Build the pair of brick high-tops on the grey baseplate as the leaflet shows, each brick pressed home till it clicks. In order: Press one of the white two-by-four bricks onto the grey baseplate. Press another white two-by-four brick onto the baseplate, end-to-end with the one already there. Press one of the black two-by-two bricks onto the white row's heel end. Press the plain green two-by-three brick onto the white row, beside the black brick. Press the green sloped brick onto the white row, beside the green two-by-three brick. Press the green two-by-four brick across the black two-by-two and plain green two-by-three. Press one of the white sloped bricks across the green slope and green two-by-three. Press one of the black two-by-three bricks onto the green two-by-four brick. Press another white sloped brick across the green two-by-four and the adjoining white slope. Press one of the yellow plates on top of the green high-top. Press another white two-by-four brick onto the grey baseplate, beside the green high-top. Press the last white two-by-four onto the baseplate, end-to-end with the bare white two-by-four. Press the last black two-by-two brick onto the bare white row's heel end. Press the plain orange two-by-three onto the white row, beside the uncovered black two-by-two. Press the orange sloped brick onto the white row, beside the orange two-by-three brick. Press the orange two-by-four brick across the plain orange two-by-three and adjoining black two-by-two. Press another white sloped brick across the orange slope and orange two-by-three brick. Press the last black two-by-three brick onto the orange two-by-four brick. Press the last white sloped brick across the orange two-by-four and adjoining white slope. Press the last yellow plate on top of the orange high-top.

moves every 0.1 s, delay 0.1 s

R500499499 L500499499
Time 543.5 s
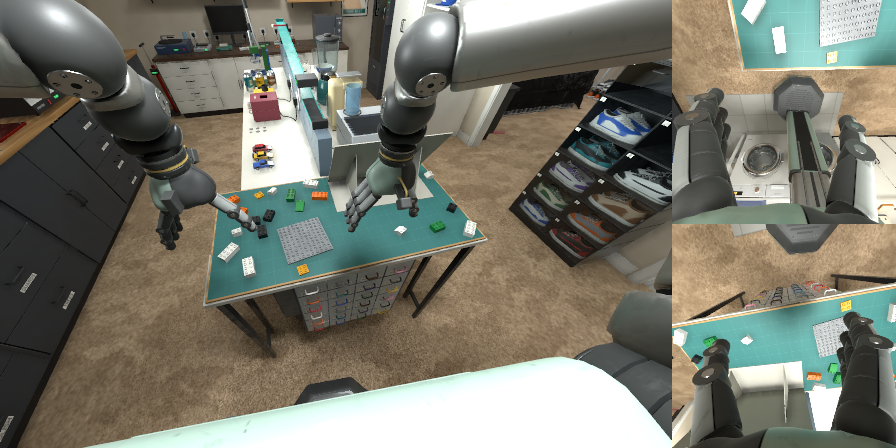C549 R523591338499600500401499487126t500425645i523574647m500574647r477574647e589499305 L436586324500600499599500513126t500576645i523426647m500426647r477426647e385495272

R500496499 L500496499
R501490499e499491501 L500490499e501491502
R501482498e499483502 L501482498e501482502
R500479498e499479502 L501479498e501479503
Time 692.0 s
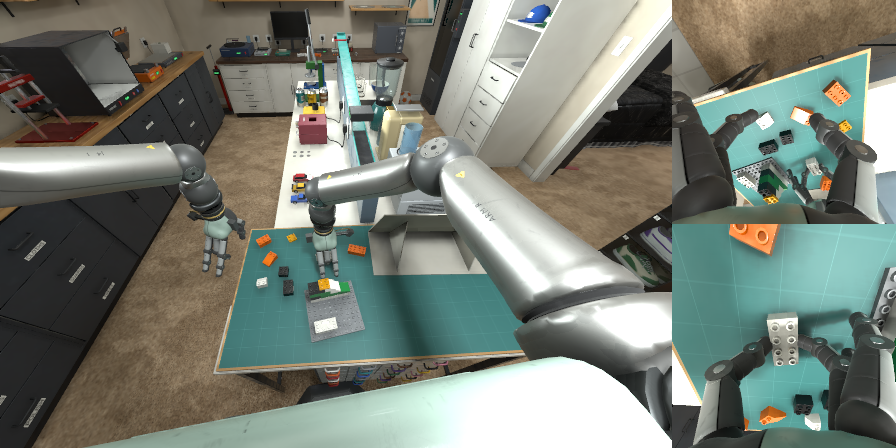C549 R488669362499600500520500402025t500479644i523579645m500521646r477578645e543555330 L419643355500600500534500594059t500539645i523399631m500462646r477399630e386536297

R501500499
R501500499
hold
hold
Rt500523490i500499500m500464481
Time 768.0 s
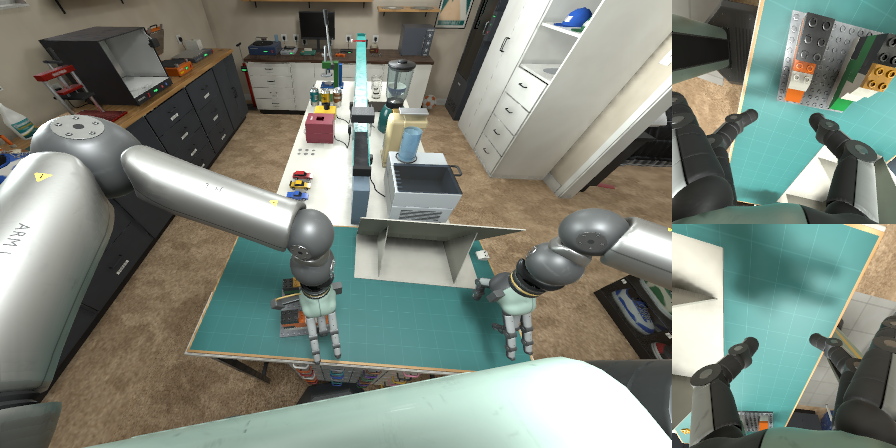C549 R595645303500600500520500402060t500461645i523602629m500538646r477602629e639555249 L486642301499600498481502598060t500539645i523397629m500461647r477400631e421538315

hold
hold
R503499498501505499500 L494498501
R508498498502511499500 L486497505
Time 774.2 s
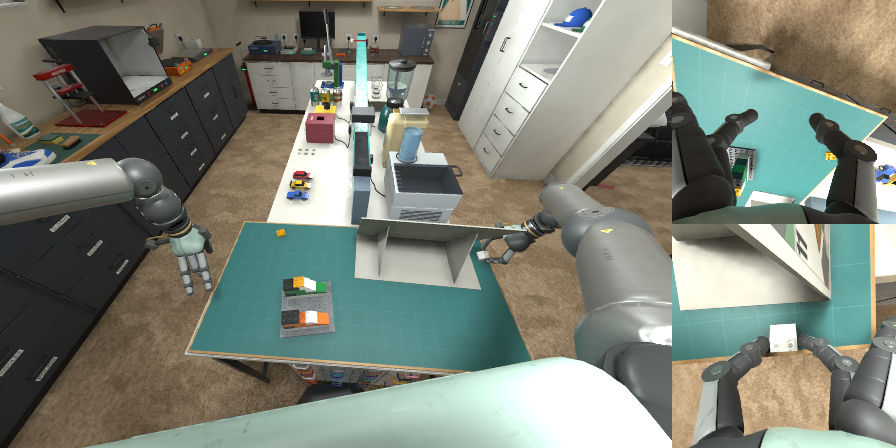C549 R635670361459591505512500599030t500475645i523602629m500523647r477602629e610574306 L401644342500600500481500598060t500539645i523397629m500461647r477400631e370537284

R499489496t500511497i500499501m500483494r500498502
R499480492501497500500t500522491i500496504m500466483r500495504
R502473477502491500500t500532484i500493506m500456473r500494505
R504470461503485500500i500492506r500494505
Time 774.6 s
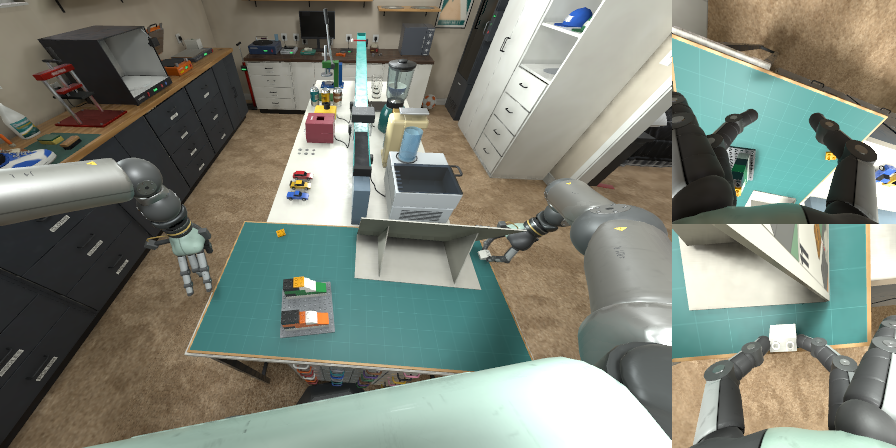C549 R635666360459591505510500599026t500476645i523602630m500520646r477601630e613570304 L401644342500600500481500598060t500539645i523397629m500461647r477400631e370537284

R507475449504479500500t500531484i500493505m500456473r500494505e545471450
R508485441504476500500t500530485i500494505r500493505e535477452
R507492438504475500500i500493504r500493505
R507493440504475500500i500493504r500493504
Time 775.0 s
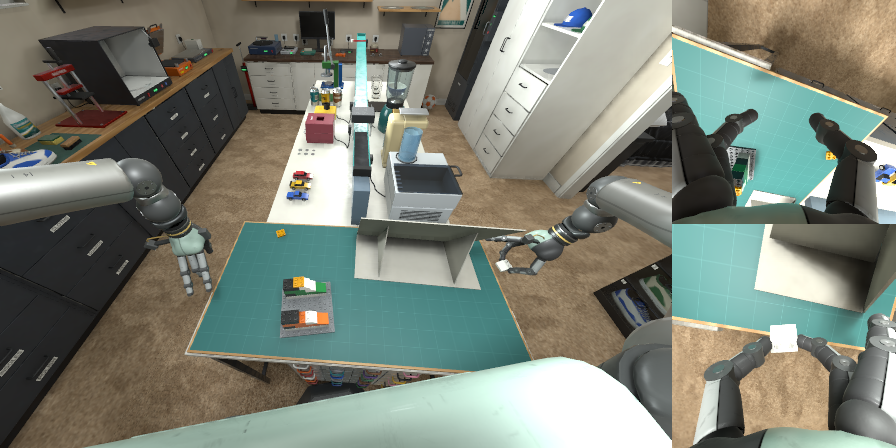C549 R638657340460592498481494598025t500478644i523593637m500520646r477594636e631558283 L401644342500600500481500598060t500539645i523397629m500461647r477400631e370537284

R507493441504475499500i500493504r500493504
R505492441504475498500i500493504r500493504
R496492441504475498500i500493504r500493504
R483493447503475498500r500493504
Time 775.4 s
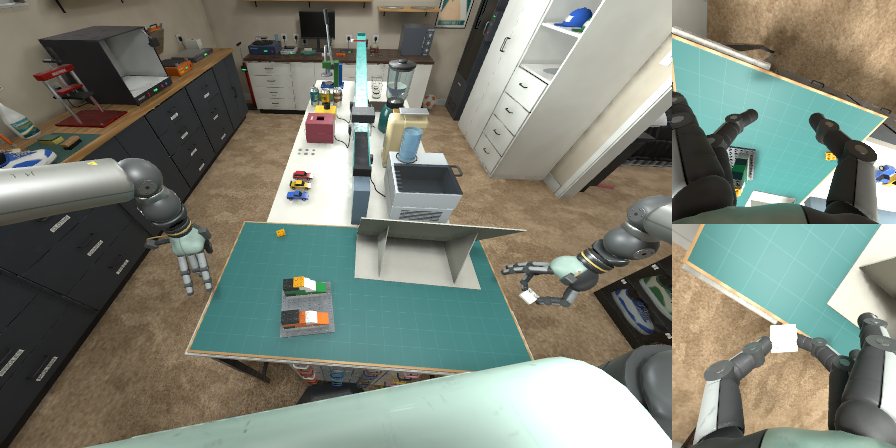C549 R641654314465593490445488583025t500478644i523585642m500520646r477585641e639553260 L401644342500600500481500598060t500539645i523397629m500461647r477400631e370537284

R465494464503475497500
R448493484503475497500
R439493497503475496500
R438494503503475496500
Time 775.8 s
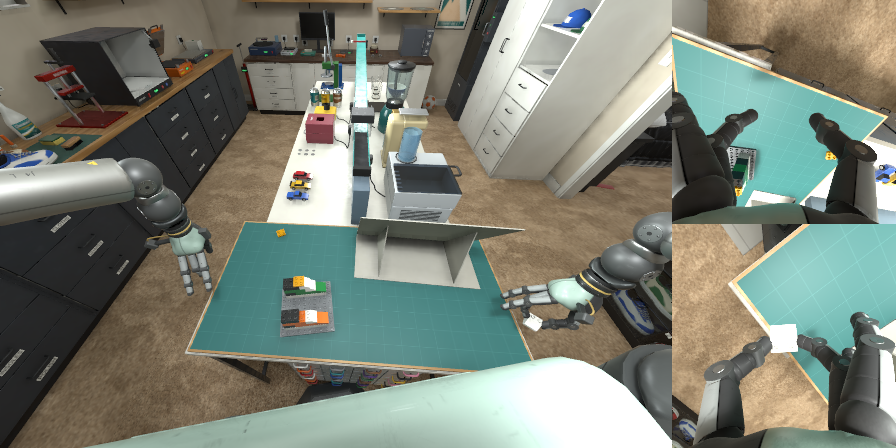C549 R626651299475595483418488556025t500478644i523580645m500520646r477579645e640550246 L401644343500600500481500598060t500539645i523397629m500461647r477400631e370537286

R439495505502476496500
R439495505501476496500
R440495504501476496500
R440495505501476496500
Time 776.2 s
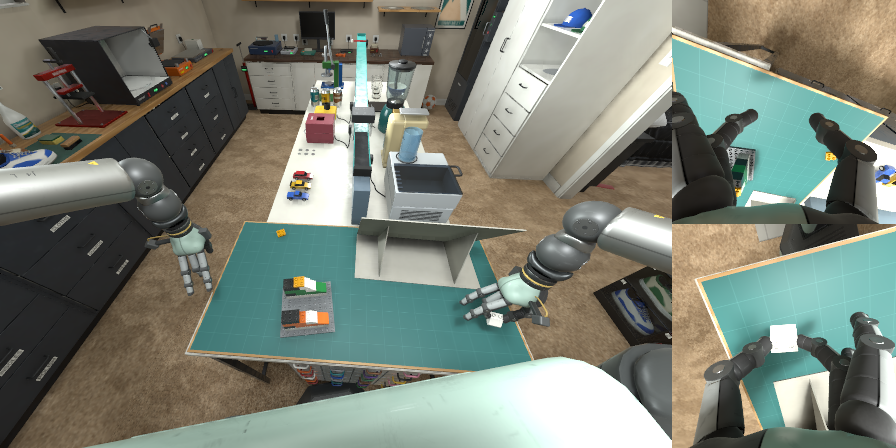C549 R603650300487597480403493525025t500478644i523580645m500520646r477579645e640552256 L401644343500600500481500598060t500539645i523397629m500461647r477400631e371537285

R439496506501476496500e476506570
R438496506500476496500e464496579
R441495506500476495500e451485582 Le501499501
R443496504500476495500e440484577 Le501500501
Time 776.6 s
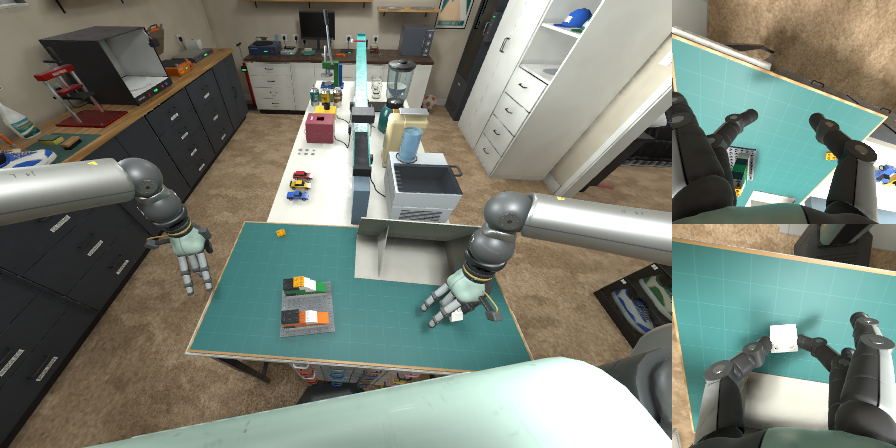C549 R573648304504598479401500483025t500478644i523580645m500520646r477579645e630554286 L401644343500600500481500598060t500539645i523397629m500461647r477400631e370537285

R444496504499478496500e434491568
R443497504498478496500e424490560 Le501501501
R444498503498477497500e416477549
R446498504498478496500e412474536
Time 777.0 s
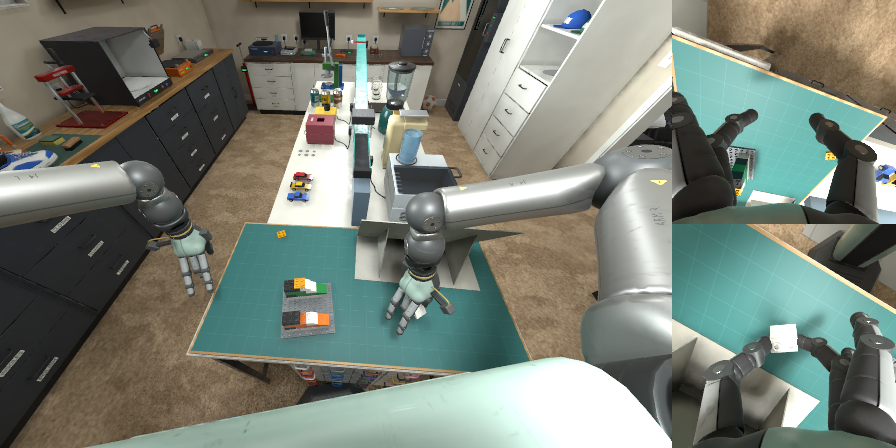C549 R548648307518597481414506450025t500478644i523580645m500520646r477579645e601549317 L402645342500600500481500598060t500539645i523397629m500461647r477400631e371537285

R444496505498478497500e408470523
R444498504497477497500e410472512
R443497505497476497500e411477501
R442499504497476497500e419489494
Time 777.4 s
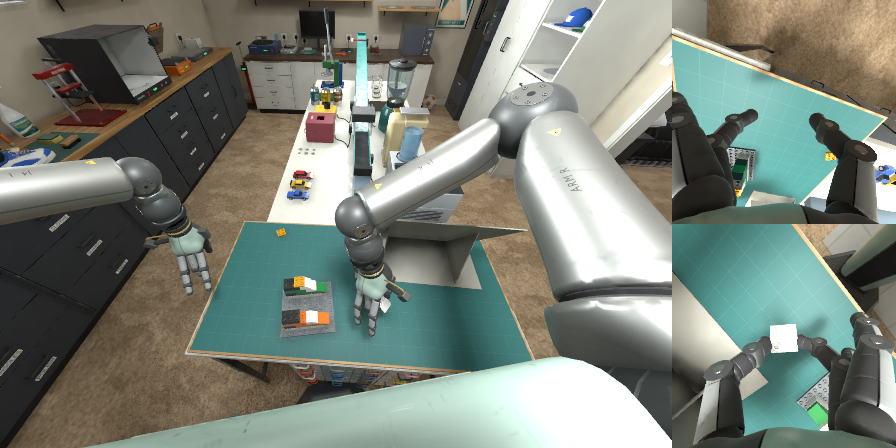C549 R524645310530595486437509423025t500478644i523580645m500520646r477579645e562535329 L402644342500600500481500598060t500539645i523397629m500461647r477400631e371536284

R442499504497475498500e427499488
R441498503496475498500e432502483
R443499498496476498500e437503478
R445499491496476499500e442502474
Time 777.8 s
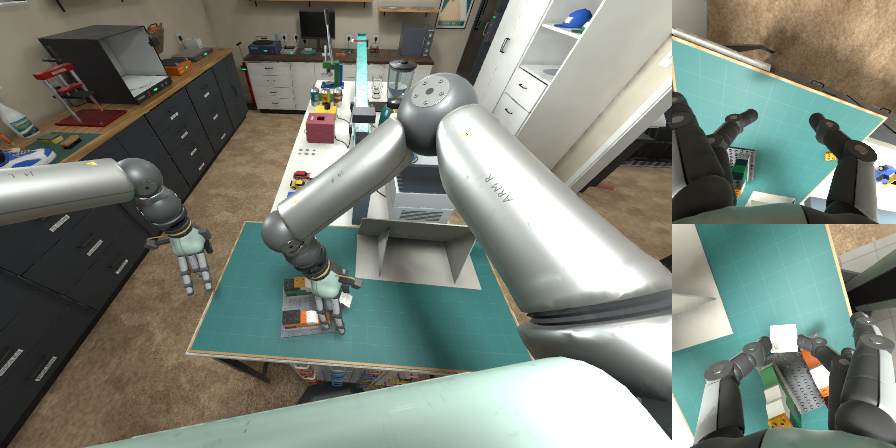C549 R502645312537593493466506406025t500478644i523580645m500520646r477579645e528532325 L402644342500600500481500598060t500539645i523397629m500461647r477400631e371537284

R453500487496479500500
R465501485497484500500
R478503487498489500500e477513487
R490503492500494500500e490515496
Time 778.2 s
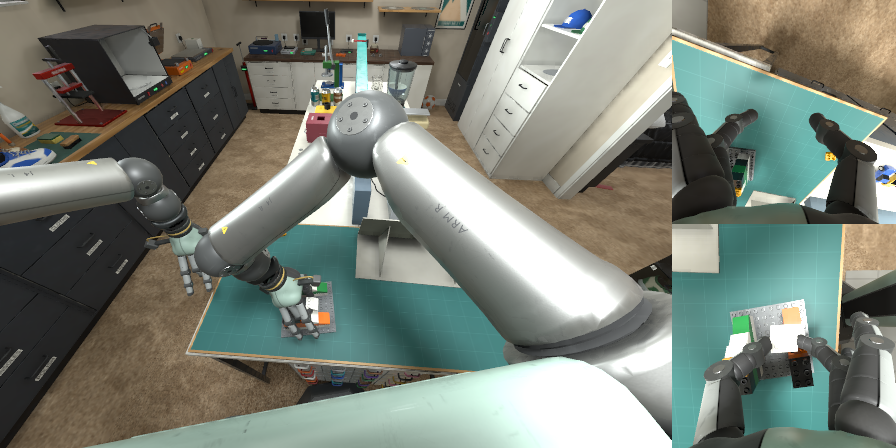C549 R478646309540591500501500400025t500478644i523580645m500520646r477579645e507533315 L402644342500600500481500598060t500539645i523397629m500461647r477400631e372537285

R499503497500498501500e499510501
R501501499500499501500e500505501
hold
hold
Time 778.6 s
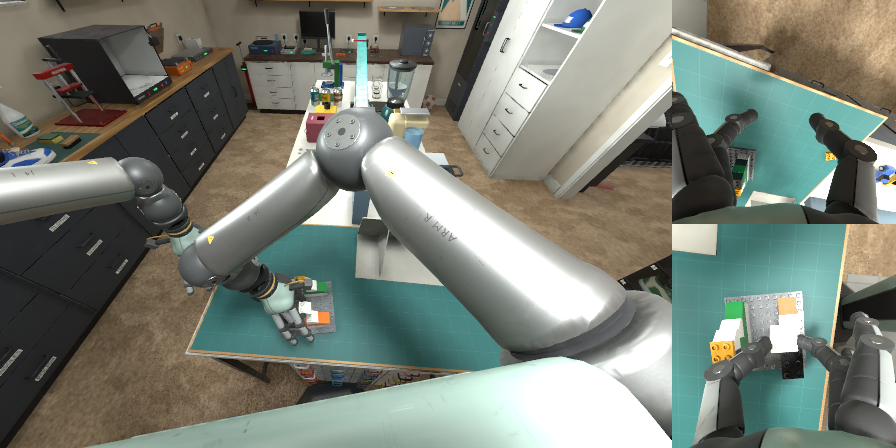C549 R474647307540592502507499400025t500478644i523580645m500520646r477579645e505537315 L402644342500600500481500598060t500539645i523397629m500461647r477400631e372536285

hold
hold
hold
hold
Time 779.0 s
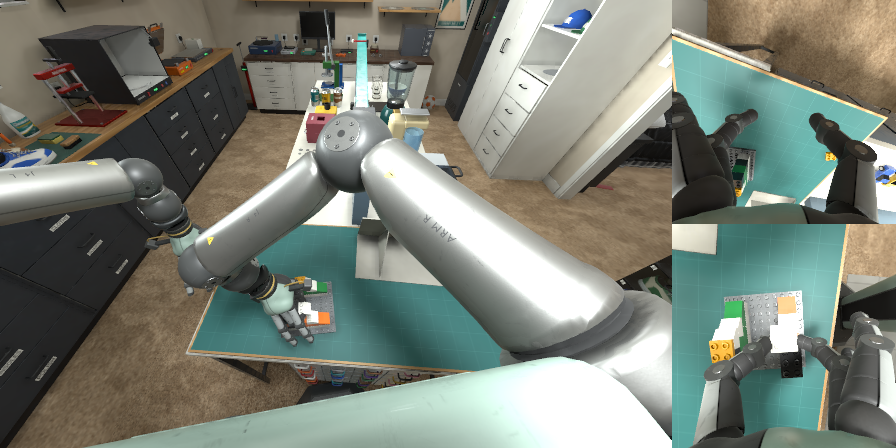C549 R474647307540592502507499400025t500478644i523580645m500520646r477579645e505538315 L402644342500600500481500598060t500539645i523397629m500461647r477400631e372537285

hold
R503500500
R504500501
hold
hold
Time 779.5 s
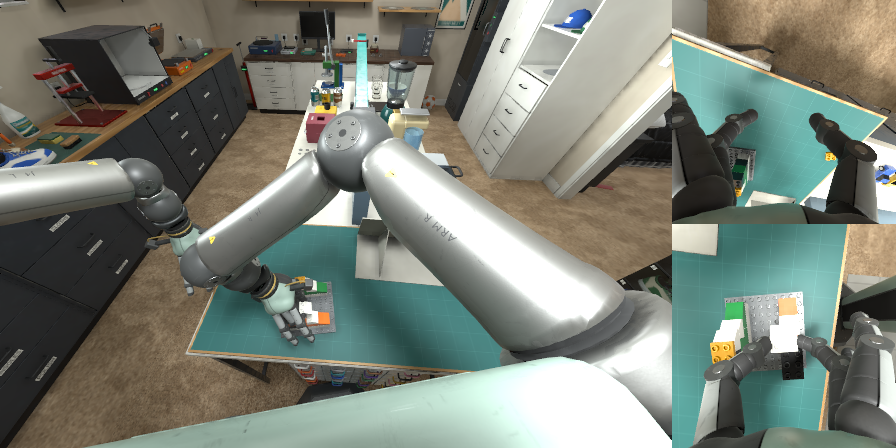C549 R475647307540592502507499400025t500478644i523580645m500520646r477579645e505538315 L402644342500600500481500598060t500539645i523397629m500461647r477400631e372537285

hold
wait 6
R502502494500500499500
R502506490e495513498
R501512492499500499500e498519501
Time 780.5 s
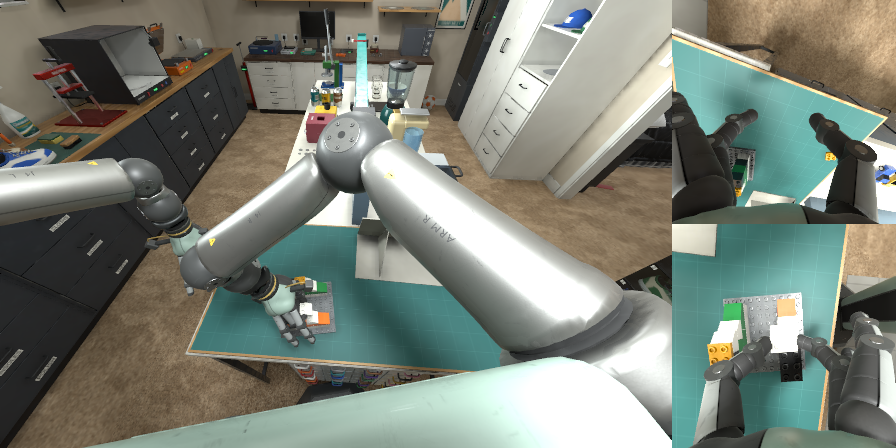C549 R475648306541591502507499400025t500478644i523580645m500520646r477579645e505538315 L402644342500600500481500598060t500539645i523397629m500461647r477400631e372537285

R501516497e499521502
R501512499e499518501
R500507499e499512501
R500503500
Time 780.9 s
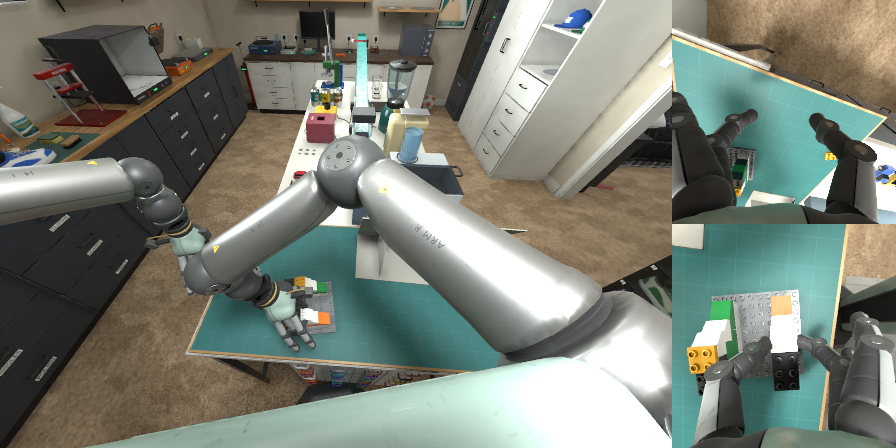C549 R475653305542591501507498400025t500478644i523580645m500520646r477579645e504546315 L402644342500600500481500598060t500539645i523397629m500461647r477400631e372537284

hold
R501502499
R501502497
hold
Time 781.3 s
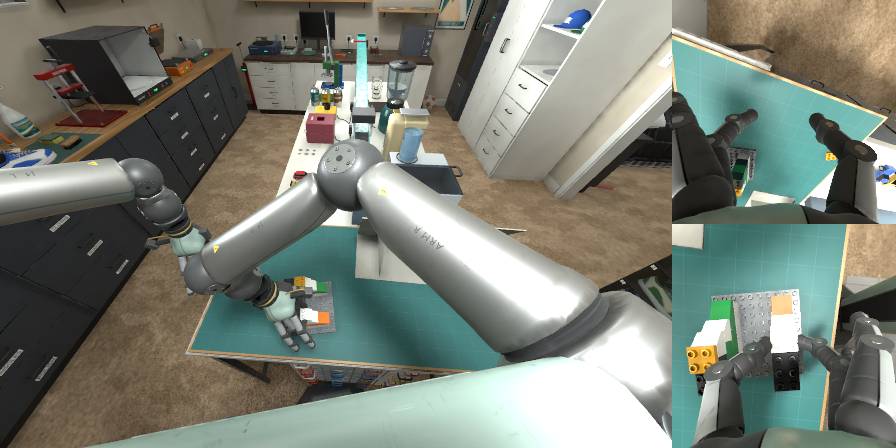C549 R475654305542591501507498400024t500478644i523580645m500520646r477579645e504548316 L402644343500600500481500598060t500539645i523397629m500461647r477400631e372537285

R500502497
R500502499
R500502500
R500505500e500508500
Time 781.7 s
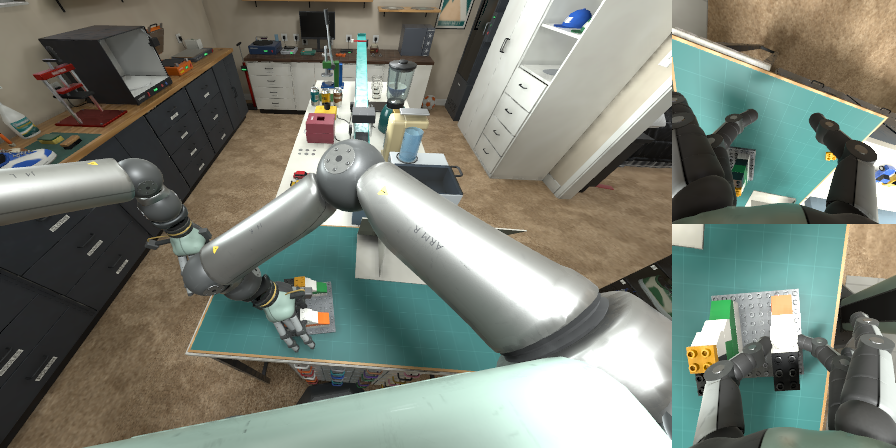C549 R474654305542591501507498400024t500478644i523580645m500520646r477579645e504548315 L402644342500600500481500598060t500539645i523397629m500461647r477400631e371537285

R500508499
R501510498
R501512498
hold
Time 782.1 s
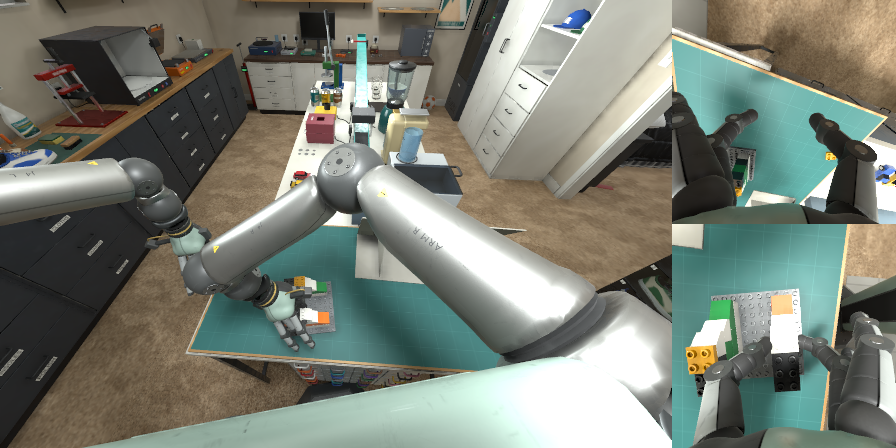C549 R474654306542591502507498400024t500479643i523580645m500521646r477579645e504549316 L402644343500600500481500598060t500539645i523397629m500461647r477400631e371537285

hold
hold
R500507498
R500504499
R501500499
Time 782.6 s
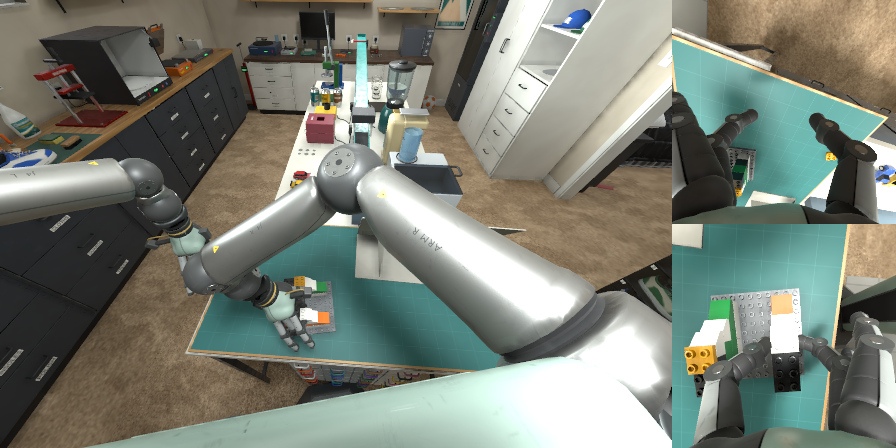C549 R474654306542591501507498400024t500479643i523580645m500521646r477579645e504549316 L402644343500600500481500598060t500539645i523397629m500461647r477400631e371537285

R501497499
R501498499
R501500499
hold
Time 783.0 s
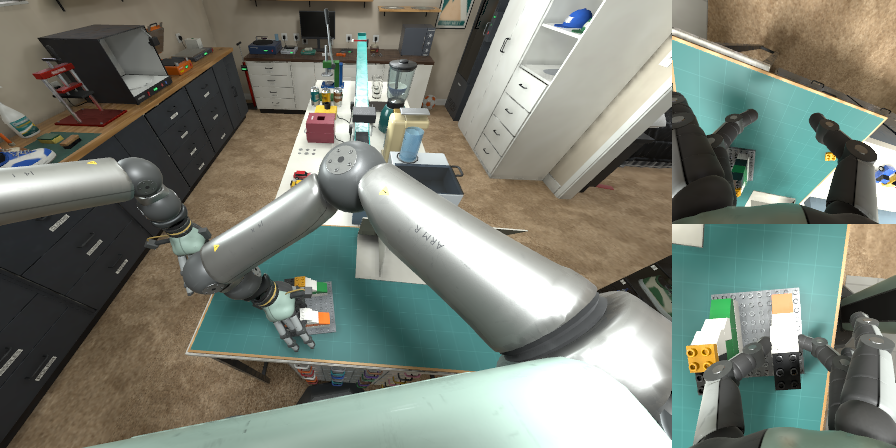C549 R475654305541591501507498400025t500479643i523580645m500521646r477579645e505548316 L402644342500600500481500598060t500539645i523397629m500461647r477400631e372537284

R502500500
R502500498
R501500496
hold
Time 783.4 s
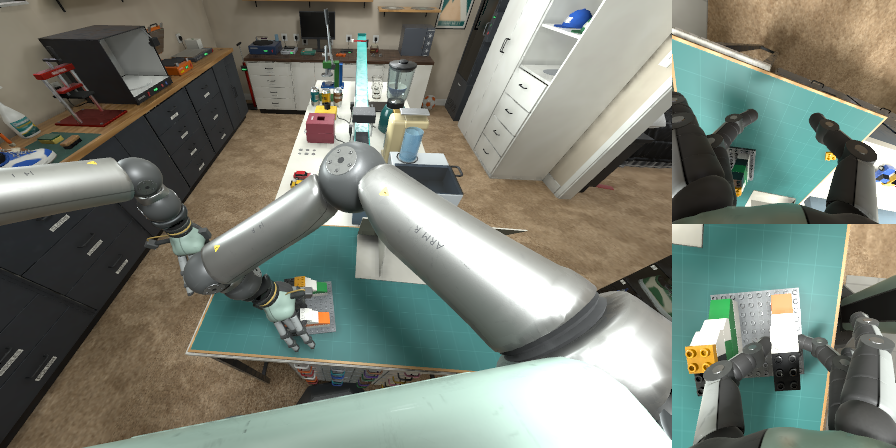C549 R474654305541591501507498400025t500479643i523580645m500521646r477579645e505549316 L402644342500600500481500598060t500539645i523397629m500461647r477400631e372537285

R500500498
R500500500
R501500502
R501503501
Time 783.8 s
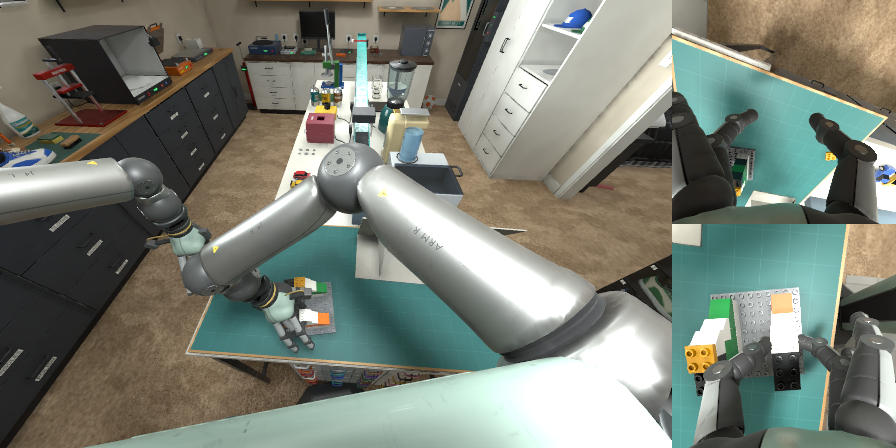C549 R474654305541591501507498400025t500479643i523580645m500521646r477579645e504549316 L402644342500600500481500598060t500539645i523397629m500461647r477400631e372537285

R502505499
R502507499
R502509499
hold
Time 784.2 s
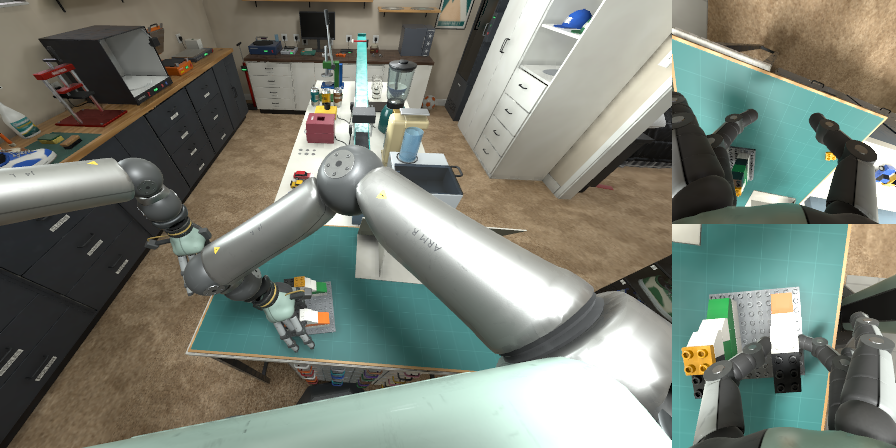C549 R474655305542591501507498400024t500479643i523580645m500521646r477579645e504550316 L402644343500600500481500598060t500539645i523397629m500461647r477400631e372537285

hold
Lt500502500m500499500
Lt500511503m500490502
Lt500522503m500477502
Lt500531501m500469500
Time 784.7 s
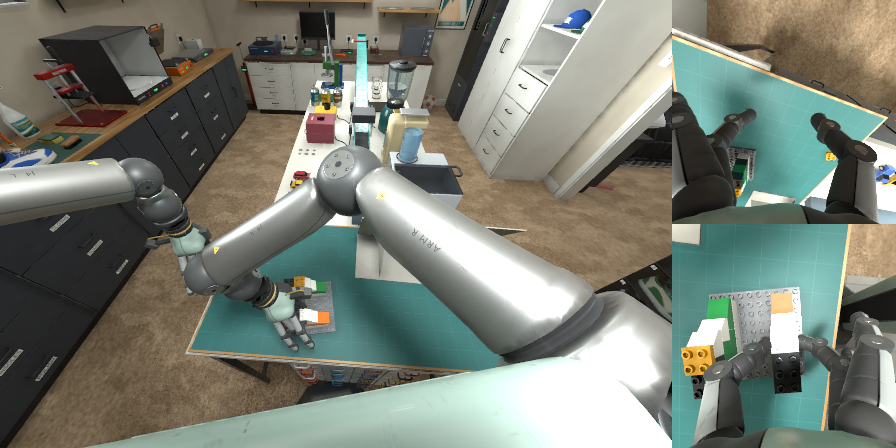C549 R474655305542591501507498400024t500479643i523580645m500521646r477579645e504550316 L402644343500600500481500598070t500544646i523397629m500457648r477400631e372537285

Lt500528498m500474498
Lm500484497
Lt500510497
hold
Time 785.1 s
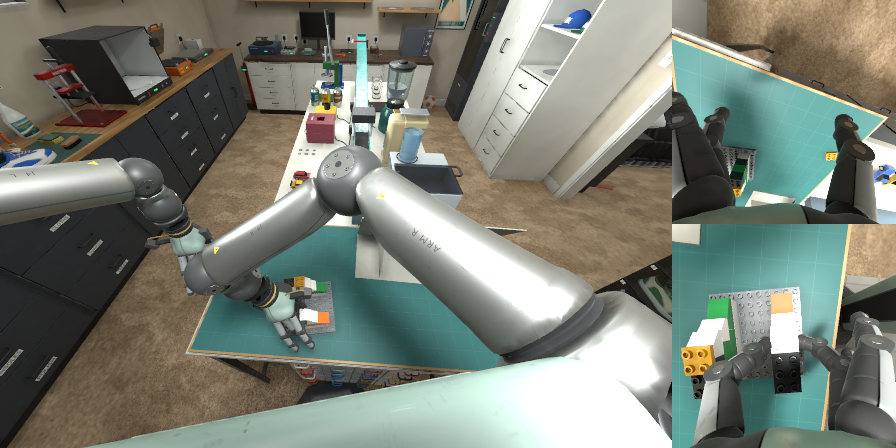C549 R474655305542591501507498400024t500479643i523580645m500521646r477579645e504550316 L402644343500600500481500598126t500573646i523397629m500428647r477400631e372537285

Lt500502499
Rt500515495m500475490 L502499501500501501500t500497500m500503500r500498498
R502503499t500499500m500499500 L505500504500504501500t500493500m500507500
R502502499m500500501 L510501510500508501500t500490500m500510500
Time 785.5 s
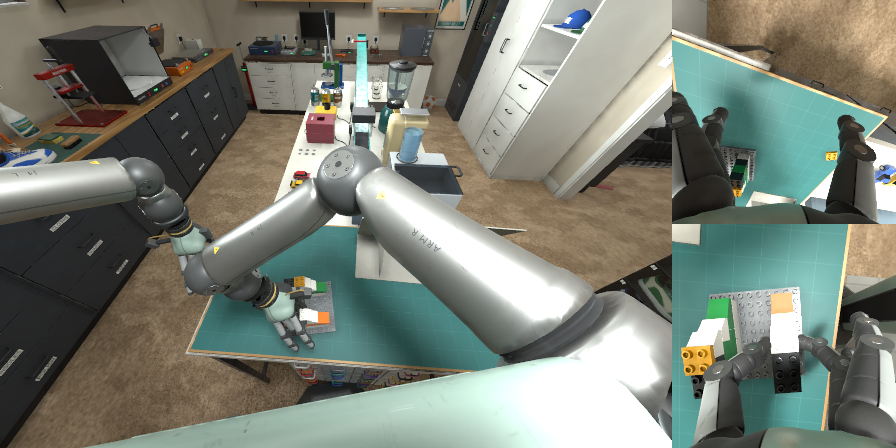C549 R474655306542591501507498400025t500478643i523580645m500521646r477579645e504550316 L402644343500600500483500598126t500574645i523397629m500428647r477400632e372537286

R502501499 L515502515500512501500t500490500m500511500r500497497
R502499499t500500499m500499500 L518502519500515502500t500491499m500511499
Rt500499500m500500499 L519502520500517503500t500492500m500511500
R502498498t500495500i500501499m500504499r500502499 L520503520501518503500t500494499m500511500
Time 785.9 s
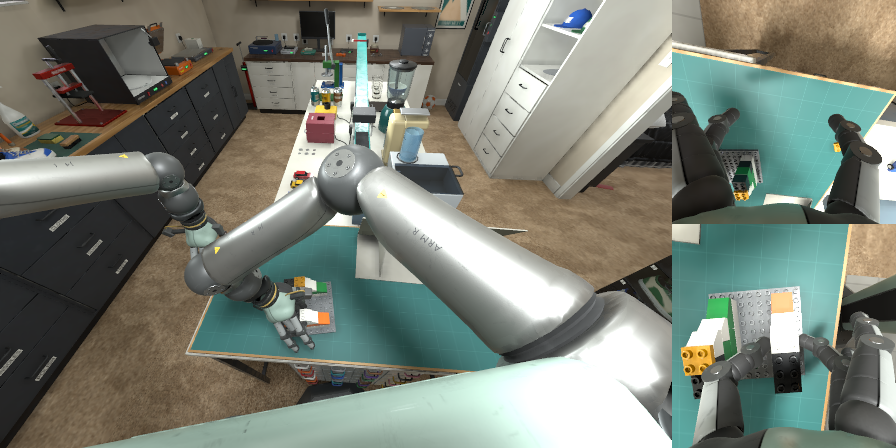C549 R474655305541591501507498400030t500476643i523580645m500523647r477579645e504550315 L409645350498600500502500600103t500562645i523397629m500442647r477401632e379536292

R502497498t500489501i500512493m500510499r500512493 L520505520501517502500t500494499m500511500
R501492499t500483501i500516490m500513500r500517490e499492499 L519505520501517502500t500494499m500512497e521510518
R501485500t500486501i500518488m500512500r500517489e499482498 L519505520501517502500t500492500m500512493e522512518
R513482500500500502500t500492501i500512491r500513491e512471506 L519507519501517502500t500491500m500512489
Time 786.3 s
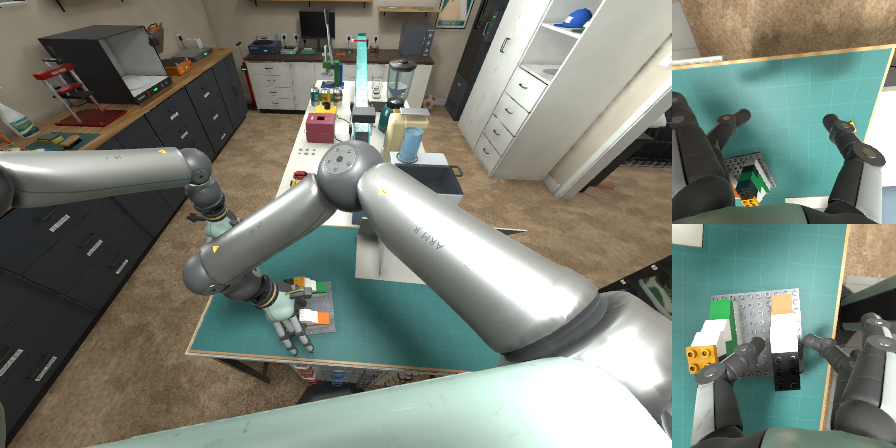C549 R474653305541591501507498400050t500466644i523591638m500533646r477591638e504548315 L417648359494600501529500596082t500555645i523397629m500456645r477401632e389538300

R533484502500500506500i500508493r500509493e532463516 L520507520501517502500t500491500m500511487
R550490504500500509500i500505496e552469525 L520506520502517502500t500491496m500504493
R558497505499500510500r500503497e564482528 L520506521502516503500t500491493m500503494e524511513
R560503504498500510500 L519508520502516503500t500491490m500502497e522515512
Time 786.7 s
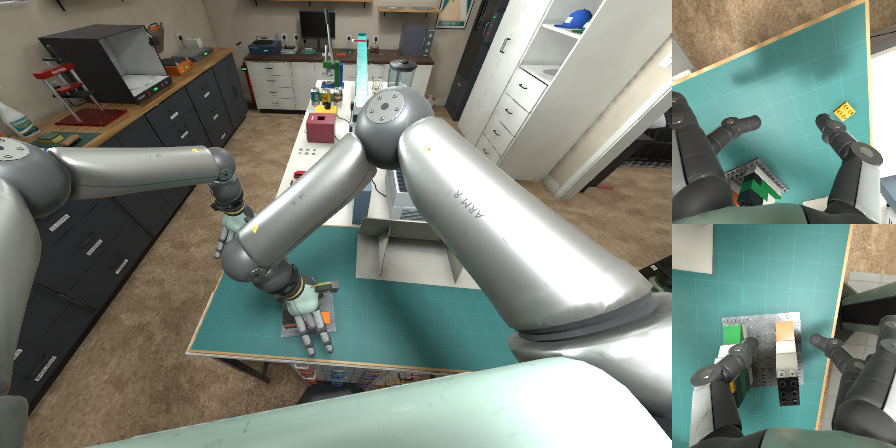C549 R487647306534594502508500400060t500460645i523600631m500538646r477601631e518534321 L424651367493600504550500587062t500547645i523397629m500468633r477401632e400541307

R559506504499500510500e579502522 L518509519502517502500t500490488m500503498
R558508504499500510500r500503497e581506514 L517509518502516501500t500491489
R558510503499500510500r500503498 L517509518502516501500t500492498i500501501m500508498r500498498e524516509
R556511503499500510500 L517509519502516502500t500503503i500500499m500501500r500496497e526519509
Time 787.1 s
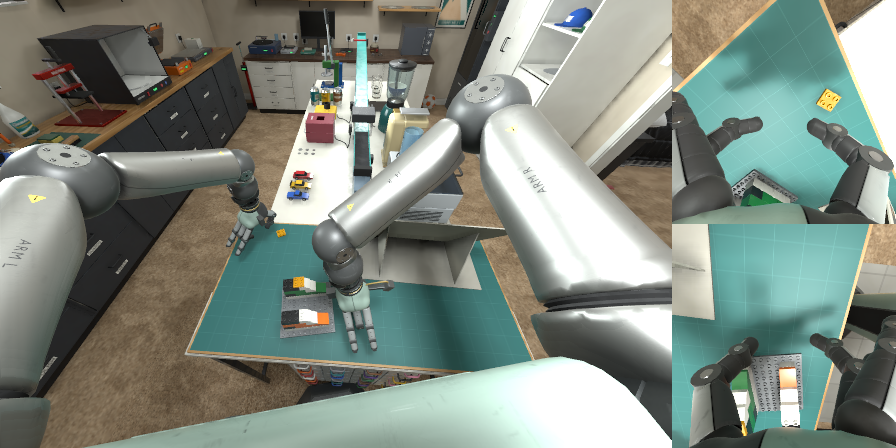C549 R515651308517599501508499400060t500460645i523602629m500538646r477600632e550533329 L432656377492599509572500569046t500533631i523397629m500470631r477401632e409546311

R554513503499500509500r500503497 L517510518502516502500t500502500m500499500
R546512503499500508500e580516480 L517510518502516501500t500499498i500499499m500498501
R535510502500501507500r500501499e568522477 L516510517502515501500t500493498i500500499m500509497r500501500e526519504
R524507501500501504500e550522479 L513509514502513501500t500501499i500497497m500499500r500499499e523521503
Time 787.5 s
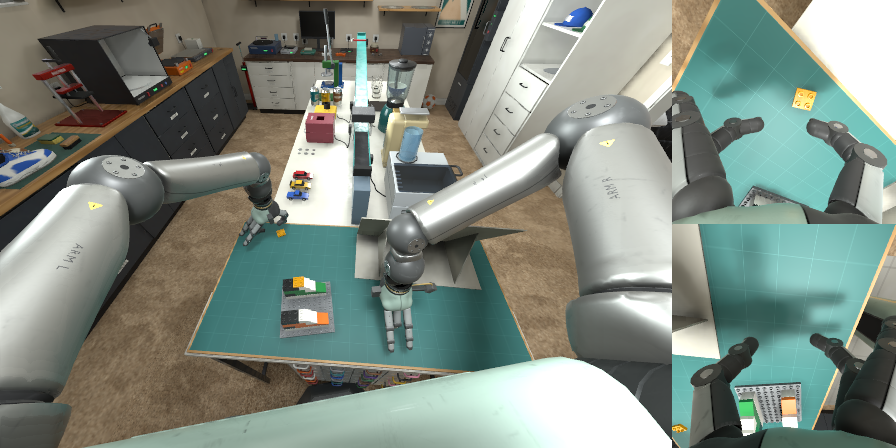C549 R535656309503600500508500400060t500460645i523602629m500538646r477603629e586538323 L439660386492599513587500549044t500533631i523400632m500471630r477398630e419552314

R513504500500500502500e528516486 L509507510502510500500t500500499m500500499e518516502
R503501500e511508494 L505504507502506500500m500494502e513512500
R499500499 L501503503501503500500t500500499e510511500
hold
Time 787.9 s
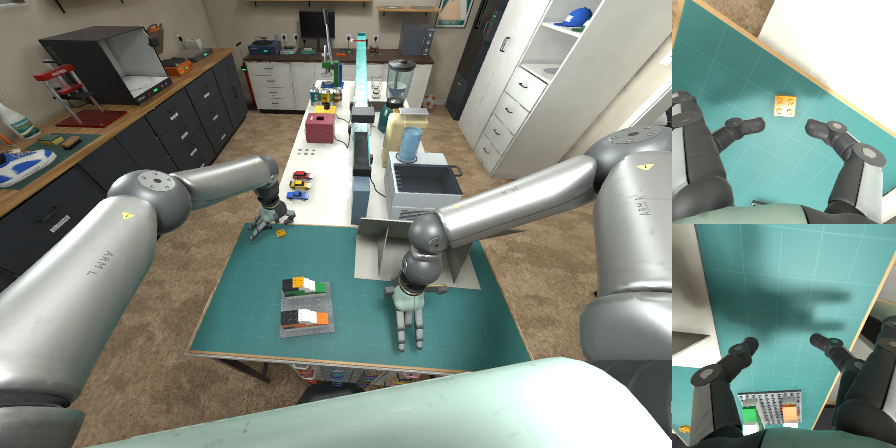C549 R541658310500600500507500400060t500460645i523602629m500538646r477603629e601544316 L444664391493599516593500537043t500532630i523401633m500472630r477397629e426559315

hold
R500499499
hold
hold
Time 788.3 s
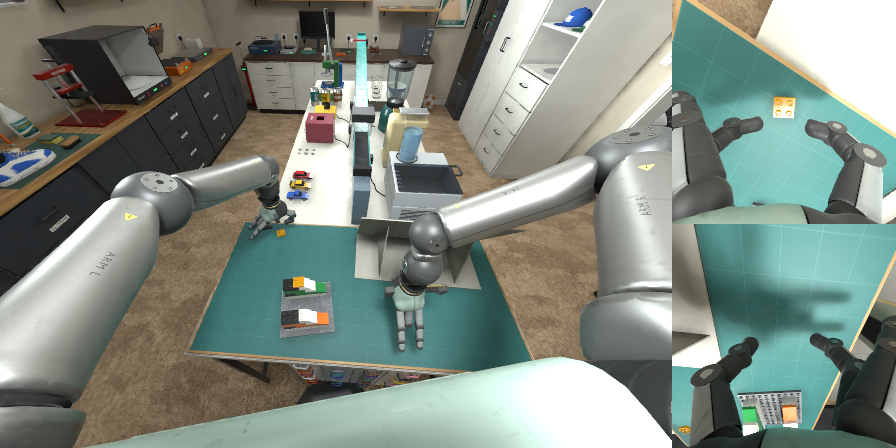C549 R541658310500600500507500400060t500460645i523602629m500538646r477603629e602545316 L444664391494599516593500537044t500532629i523401633m500470631r477397629e427559315

hold
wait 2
R498499499
R497499498 L499498497
hold
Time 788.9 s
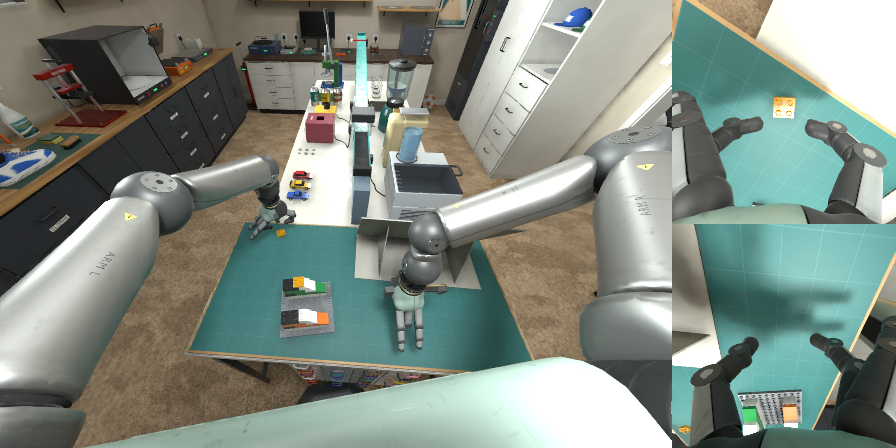C549 R540658310500600500507500400060t500460645i523602629m500538646r477603629e601545316 L444664391494599516593500537044t500532629i523401633m500470631r477397629e427559315

L499499497
hold
hold
L500506499
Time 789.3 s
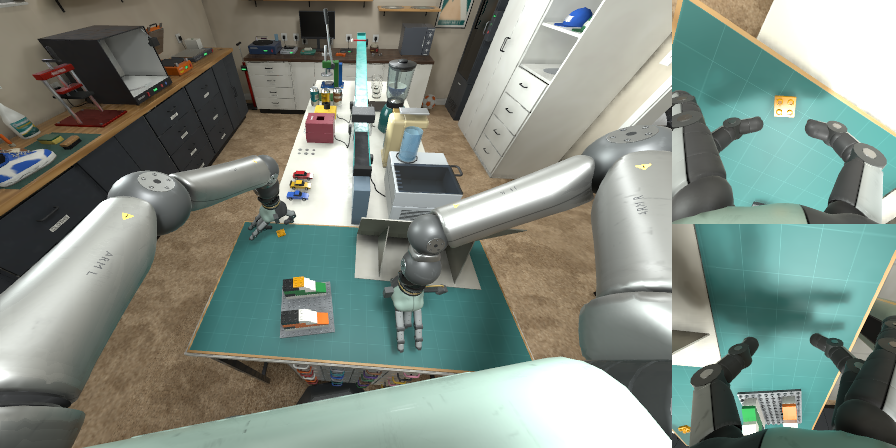C549 R540658310500600500507500400060t500460645i523602629m500538646r477603629e601545316 L444663391494599516593500537044t500532629i523401633m500470631r477397629e427559315

L499515500
L499523500
L499525500
L499520499
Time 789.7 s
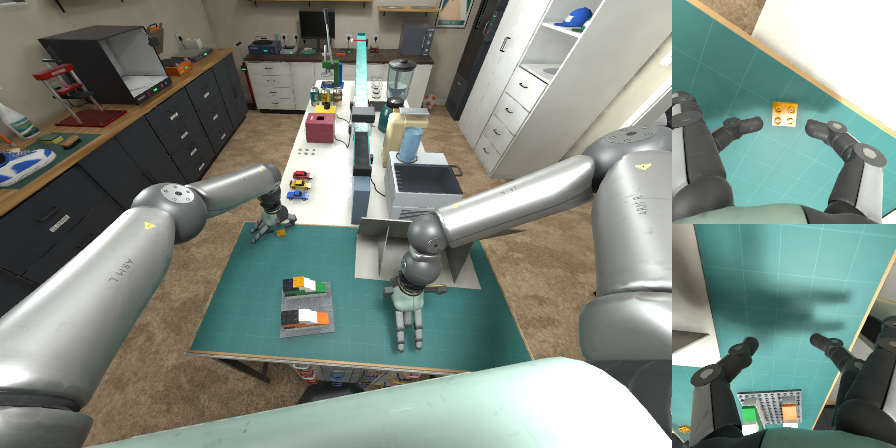C549 R540658310500600500507500400060t500460645i523602629m500538646r477603629e601545316 L444671392494599516593500537044t500532629i523401633m500470631r477397629e431565315

L500512498501500500500
L500505497
L499501497
Lr500501501
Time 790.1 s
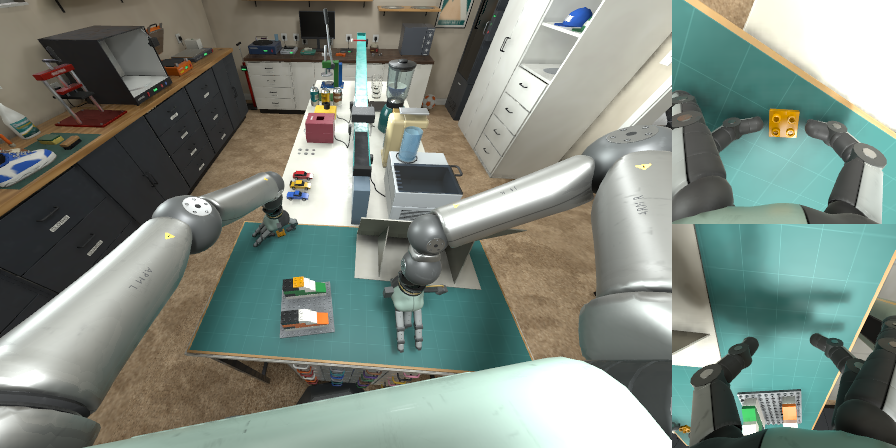C549 R540658310500600500507500400060t500460645i523602629m500538646r477603629e601545317 L444676392493598516593500537044t500532629i523401633m500470631r477397628e435570314

hold
Lt500496500m500502500
Lt500493500m500505500
hold
Lm500505500
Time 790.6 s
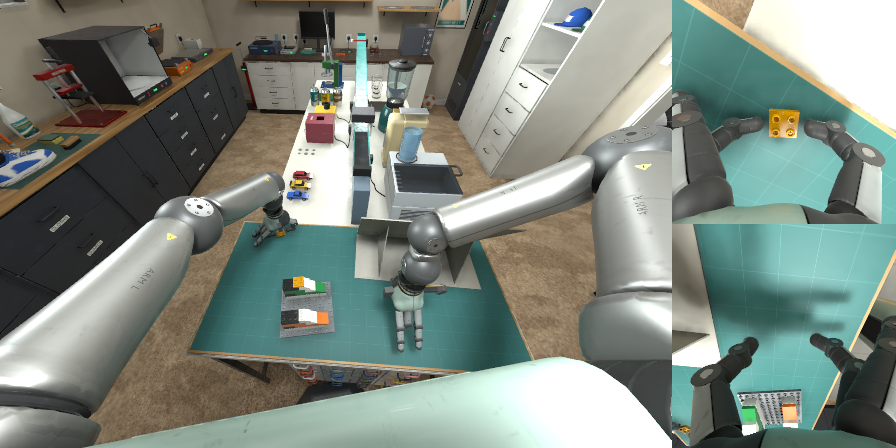C549 R540658310500600500507500400060t500460645i523602629m500538646r477603629e601545317 L444676392493598516593500537041t500530629i523401633m500471630r477397628e436571314

Lt500497500m500505500
Lm500505500
Lt500498500
Lt500497500m500505501
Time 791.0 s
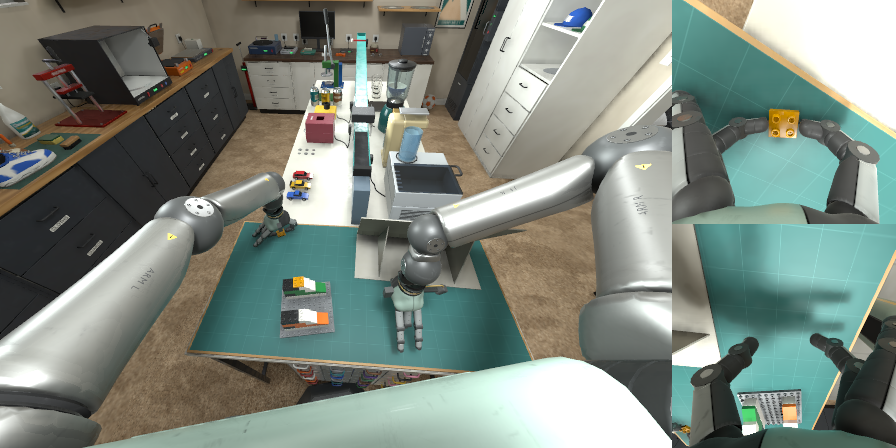C549 R540658310500600500507500400060t500460645i523602629m500538646r477603629e601545317 L444676392493598516593500537031t500525629i523401633m500477630r477396628e436571314

Lt500497500m500505500
Lt500501500m500501500
Lt500498498i500497498m500505497r500503503
Li500499499r500505504
Lt500496499m500506498
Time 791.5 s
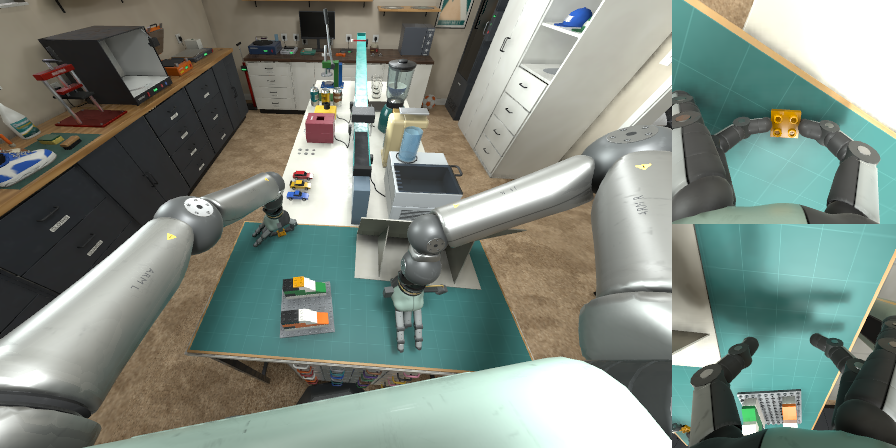C549 R540658310500600500507500400060t500460645i523602629m500538646r477603629e601545317 L444676392493598516593500537027t500524629i523400632m500480630r477396628e436571314

Li500502501m500505499r500505504
L499499497i500504503r500506505
L499492496t500497499i500505504m500504499
L498485493r500506505
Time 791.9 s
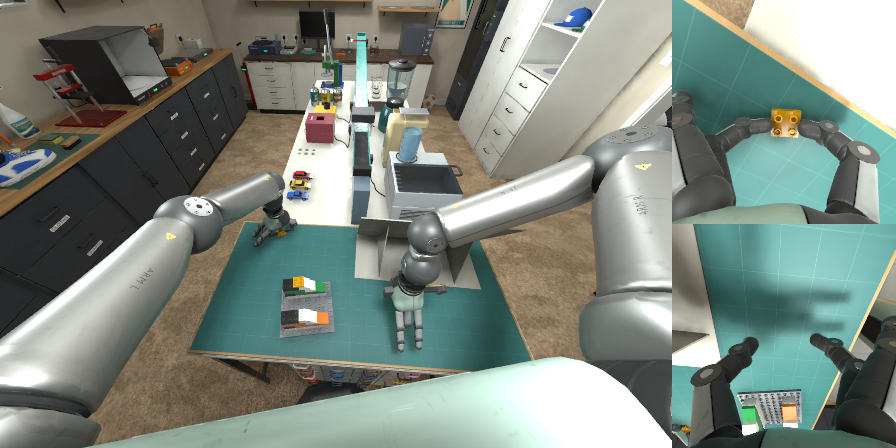C549 R540658310500600500507500400060t500460645i523602629m500538646r477603629e601545317 L444675392493598516593501537025t500524629i523403633m500481630r477399630e436570314

L497480483t500496498i500503502m500506498r500506504e464481500
L497479471t500495498i500503502m500507498r500506504e453484497
L498478463i500504503m500508497r500506504
L500478456t500494497i500505503m500509496
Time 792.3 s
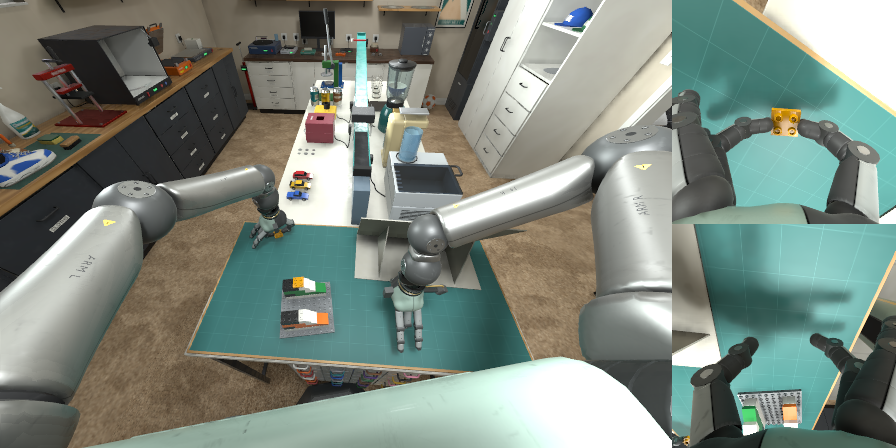C549 R540658310500600500507500400060t500460645i523602629m500538646r477603629e601545316 L443669385493598517593500537025t500524629i523407636m500481631r477406636e419562313

L502478450t500493497i500505503m500510495r500504503
L504479448499499500500m500511495r500504503
L507480447499494500500t500492497i500503502r500505503
L510482448499485500500i500503502m500512494r500505503
